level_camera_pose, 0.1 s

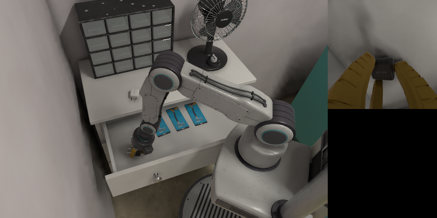R -116 936 549, -30 95 9, 95 30 -4, 40. Camera 959, 0 76 65, 100 -1 0
R471734387470595509595530496040

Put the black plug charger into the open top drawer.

R471735388471595509595530497072
